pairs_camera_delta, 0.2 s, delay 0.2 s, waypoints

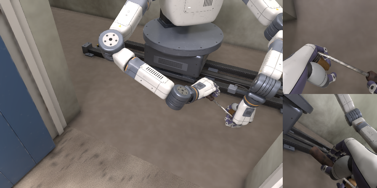R 285 -2 862, 51 38 77, 62 -78 -2, 18, tips 22 30 124, 20 64 126, 4 61 126, -12 58 121, -28 58 109. L 372 88 856, -12 7 99, 10 -99 8, 11, tips 14 -29 123, 22 -52 99, 3 -58 116, -12 -51 94, -20 -32 80. Base. Camera 746, 1 -74 -67

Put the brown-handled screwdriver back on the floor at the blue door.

R: position x=-14 y=-12 z=+8 rotation rx=-0.1 ry=+0.0 rz=+0.0 grip=-14 thumb thumb_x=-2 thumb_y=+25 thumb_z=-9 index index_x=+0 index_y=-16 index_z=-6 middle middle_x=+0 middle_y=-10 middle_z=-4 ring ring_x=+1 ring_y=-2 ring_z=+0 little little_x=+0 little_y=+0 little_z=+0 | L: position x=+0 y=+0 z=+0 rotation rx=+0.0 ry=-0.3 rz=-0.2 grip=-11 thumb thumb_x=-2 thumb_y=-5 thumb_z=-1 index index_x=+0 index_y=+0 index_z=-1 middle middle_x=+0 middle_y=+1 middle_z=+0 ring ring_x=+0 ring_y=+3 ring_z=-3 little little_x=+3 little_y=-1 little_z=+1 | base forward=+0 left=+0 turn_left=+0.0
